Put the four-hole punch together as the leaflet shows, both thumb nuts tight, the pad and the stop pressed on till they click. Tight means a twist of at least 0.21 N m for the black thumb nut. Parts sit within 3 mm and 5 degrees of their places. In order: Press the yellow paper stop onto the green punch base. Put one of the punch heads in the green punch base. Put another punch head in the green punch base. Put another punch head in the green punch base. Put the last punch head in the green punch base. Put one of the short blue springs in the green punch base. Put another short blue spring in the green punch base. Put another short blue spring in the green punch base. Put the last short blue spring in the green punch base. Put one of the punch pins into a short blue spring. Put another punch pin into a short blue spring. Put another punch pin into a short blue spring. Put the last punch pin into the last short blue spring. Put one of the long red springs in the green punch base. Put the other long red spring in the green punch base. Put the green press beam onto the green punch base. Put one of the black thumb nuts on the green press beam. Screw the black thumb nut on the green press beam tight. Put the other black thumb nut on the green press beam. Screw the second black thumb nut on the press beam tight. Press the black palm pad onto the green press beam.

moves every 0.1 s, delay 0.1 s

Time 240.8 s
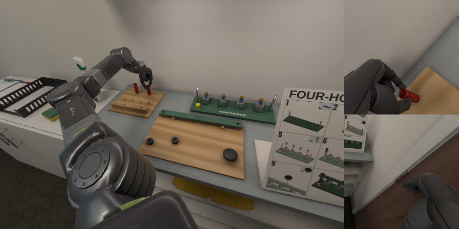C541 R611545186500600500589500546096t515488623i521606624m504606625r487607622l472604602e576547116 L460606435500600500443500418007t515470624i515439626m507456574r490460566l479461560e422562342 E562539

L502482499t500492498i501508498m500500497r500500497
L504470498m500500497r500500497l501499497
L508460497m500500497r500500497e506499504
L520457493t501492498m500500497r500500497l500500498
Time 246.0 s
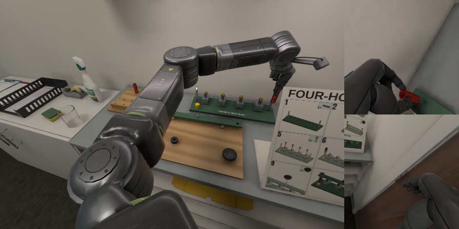C541 R611546186500600500589500546096t515488623i521606624m504606625r487607622l472604602e575547116 L601595382501600502423502436007t515470624i516441625m507455563r490457556l478458551e503549356 E562539

L499520499
L499515500
L499512500
L499506500
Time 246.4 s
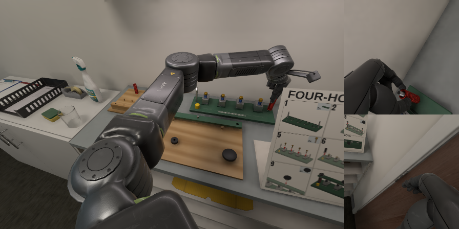C541 R611546186500600500589500546096t515488623i521606624m504606625r487607622l472604602e575547116 L602602382501600502423502436007t515470624i516441625m507455563r490457556l478458551e503552356 E562539

L499503499
hold
hold
hold
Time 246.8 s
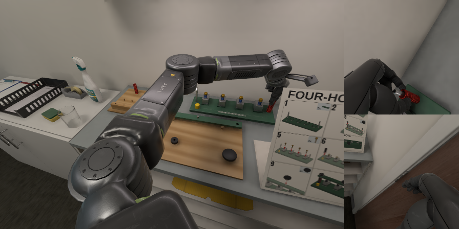C541 R611546186500600500589500546096t515488623i521606624m504606625r487607622l472604602e575547116 L602605382501600502423502436007t515470624i516440625m507455563r490457556l478458551e503553356 E562539

hold
hold
L497499500
L496499500
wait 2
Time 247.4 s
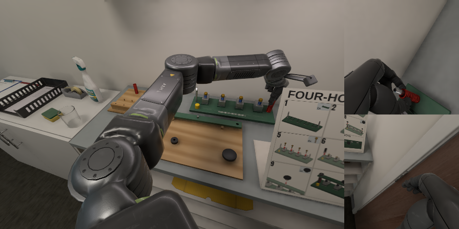C541 R611546186500600500589500546096t515488623i521606624m504606625r487607622l472604602e575547116 L601605382501600502423503436007t515469624i516440626m507455563r490457556l478458551e503553356 E562539

Lt500496499i501506498
L498498500t500499500i500501500
Lt500501500i500499500
Lt500502500i500499500
Lt500502500i500499500
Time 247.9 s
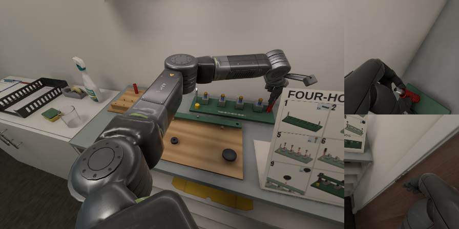C541 R611546186500600500589500546096t515488623i521606624m504606625r487607622l472604602e575547116 L601605382501600502423502436009t515470624i515437626m507455563r490457556l478458551e503553356 E562539

L499497500t500503500i500498500
L500491500t500505500i499493499m500500502r500501502l500501501
L499484500t500501500i500496499m500499503
L492474502t500505501i500493500m500501506r500502506l501502505
L482468506500499500500m499501504r500501504l501501503
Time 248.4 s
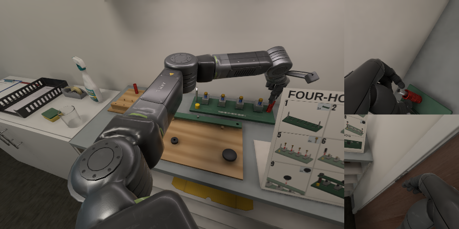C541 R611546186500600500589500546096t515488623i521606624m504606625r487607622l472604602e575547116 L600600383501600502423502436015t515474624i515432625m507454565r490458558l478459552e501551356 E562539

L467474511500498500500i500497500m499502507l501502506e470488508
L454486516500497500500r500500502e459494510
L447494519499496500500m500501504l500501504e453500509
L448498519499495500500m500500502r500500502e455503506
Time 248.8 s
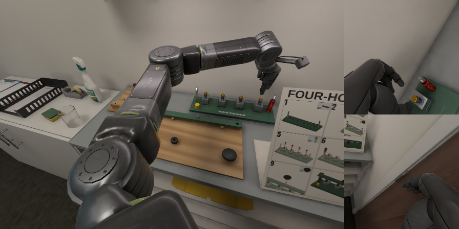C541 R611546186500600500589500546096t515488623i521606624m504606625r487607622l472604602e575547116 L585591388501600503426503433020t515478625i515428625m506457573r490459562l479461558e485548360 E562539

L448499518500495500500r500500502e454502503
L448500518500495501500r500500502
L448499518499495501500
L449499518499495500500r500501501
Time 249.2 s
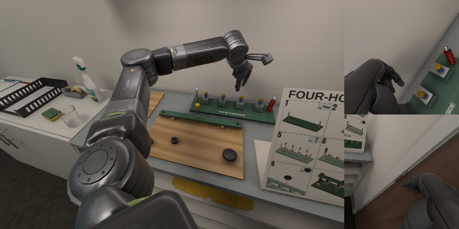C541 R611546186500600500589500546096t515488623i521606624m504606625r487607622l472604602e575547116 L562591397501600502431503427020t515478625i515428625m506457574r490459564l478461559e466550361 E562539

L449499519499495500500r500501501
L448499519500495501500
L449499518500495501500r500500501
L449499518499494500500
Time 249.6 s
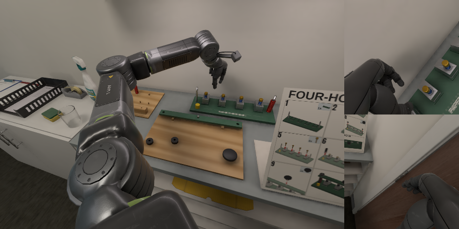C541 R611546186500600500589500546096t515488623i521606624m504606625r487607622l472604602e575547116 L543591404501600502436502423020t515478625i515428625m506457574r490460565l478461559e453552358 E562539

L448499518499494500500
L449499518500495501500
L450500518500495501500
L450500518500495500500
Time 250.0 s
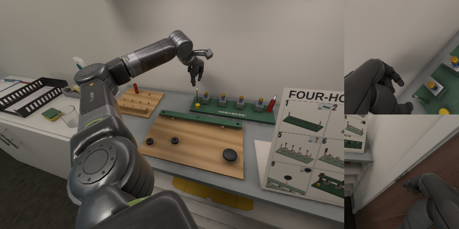C541 R611546186500600500589500546096t515488623i521606624m504606625r487607622l472604602e576547116 L517591413500600501444501417020t515478625i515428625m506457574r490460566l478461559e435555352 E562539

L450499518500495500500
L449499519499494501500e480507488
L449499519499494501500e483508489
L450499518500495500500e485506489
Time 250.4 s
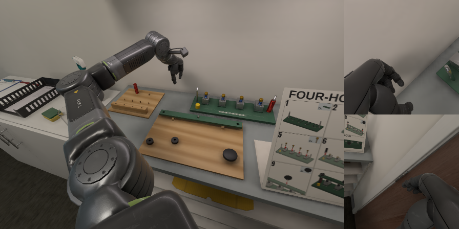C541 R611545186500600500589500546096t515488623i521606624m504606625r487607622l472604602e576547116 L498591420500600501450501413020t515478625i515428625m506457574r490460566l478461559e428557347 E562539

L450499518500495500500e488504491
L449500518500495500500e490504492
L450500518500495501500e493504494
L450499519500494501500e496503497
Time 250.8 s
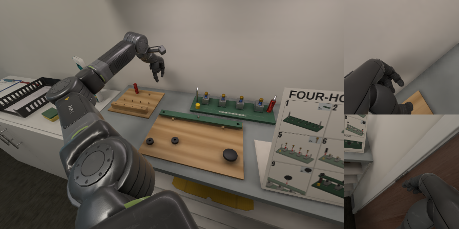C541 R611546186500600500589500546096t515488623i521606624m504606625r487607622l472604602e576547116 L472591430501600500457500410020t515478625i515428625m506457574r490460566l478461559e422560343 E562539

L450498518500494500500
L451500518500495500500
L453506517500497501500
L460511515500498501500
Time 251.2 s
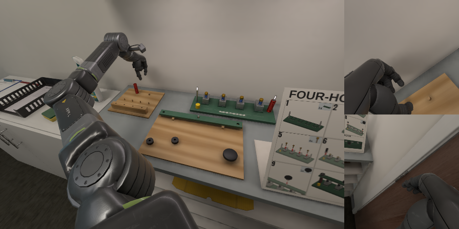C541 R611545186500600500589500546096t515488623i521606624m504606625r487607622l472604602e576547116 L453591437501600500464500407020t515478625i515428625m506457574r490460566l478461559e422560342 E562539

L475517510
L490518504
L498511501
hold
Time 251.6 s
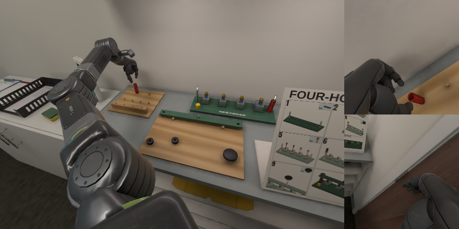C541 R611545186500600500589500546096t515488623i521606624m504606625r487607622l472604602e576547116 L441598441500600499466499406020t515478625i515428625m506457574r490460566l478461559e424560343 E562539

hold
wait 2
L502499499
L504499499
hold
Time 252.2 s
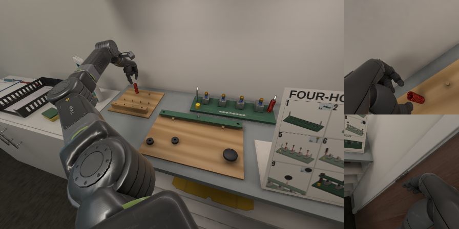C541 R611545186500600500589500546096t515488623i521606624m504606625r487607622l472604602e576547116 L441599441500600500466500406020t515478625i515428625m506457574r490460566l478461559e423560343 E562539

hold
hold
L501506500
L501512500
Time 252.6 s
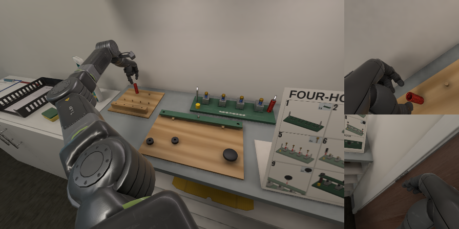C541 R611545186500600500589500546096t515488623i521606624m504606625r487607622l472604602e576547116 L441600441500600500466500406020t515478625i515428625m506457574r490460566l478461559e423560343 E562539

L500514499501499500500
L501512499t500495499i500502500
L501508499t500493499i500508500
L502503500i500511500
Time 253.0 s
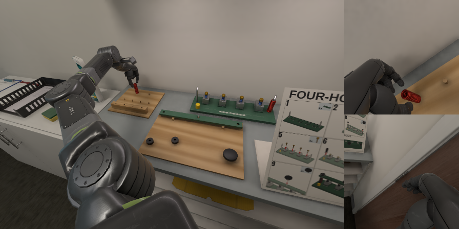C541 R611545186500600500589500546096t515488623i521606624m504606625r487607622l472604602e576547116 L441606441500600500467500406018t515476624i515429625m506457574r490460566l478461559e422561342 E562539

Lt500496500i500510500
Lt500497500i500505500
L501499499t500500501i500501500
Lt500498499i501504498r500500499
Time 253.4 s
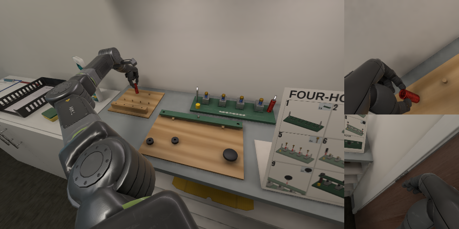C541 R611545186500600500589500546096t515488623i521606624m504606625r487607622l472604602e576547116 L441606441500600500467500406009t515471624i515438626m506457574r490460566l478461559e422561342 E562539

Lt500493498i501509497m500500497r500500497l501499498
Lt501495498i501505498
L502497500t500494498i500505499m500500497r500500497l501500497
L502491500t501494499m500500497r500500497l500500498
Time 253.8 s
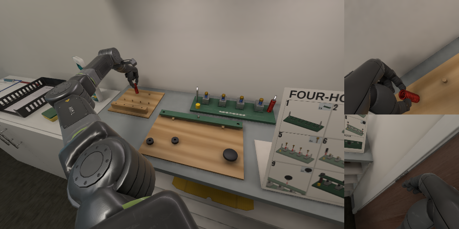C541 R611545186500600500589500546096t515488623i521606624m504606625r487607622l472604602e576547116 L441606441500600500467500406008t515471624i516440625m506456571r490460564l479460557e422561342 E562539

L504483499m500500497r500500497l500500498
L513475495500501500500m500500497r500500497l500500498
L524470491m500500497l500499498e498499499
L537475486500503501500m500500497r500499498l500499498e498500499
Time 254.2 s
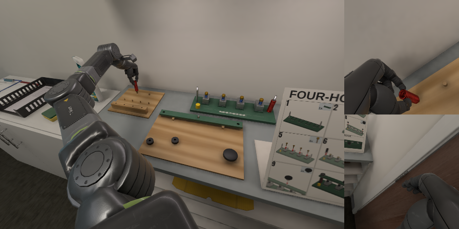C541 R611545185500600500589500546096t515488623i521606624m504606625r487607622l472604602e576547115 L443600441500600500466501406008t515471624i516440625m506456568r490460561l479460555e422560342 E562539

L547481483500505501500t500494498i501506498e498500499
L551485481499505500500t500493498i501507498m500499498r500499498l500499498e501499501
L551486481499505499500m500499498e504499503
L551486481500505499500t500492498i501508498m500499498r499499498
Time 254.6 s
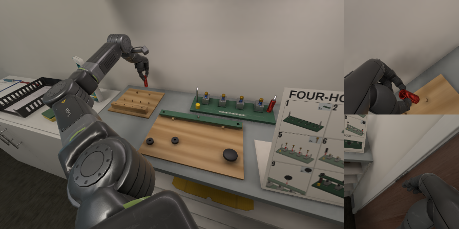C541 R611545186500600500589500546096t515488623i521606624m504606625r487607622l472604602e576547116 L461592434500600500461500408008t515471624i516440625m506456565r490459558l478459553e422560342 E562539

L552485481500505500500m500500498
L551486481500505500500
L552486481500505500500
L552486481499505500500
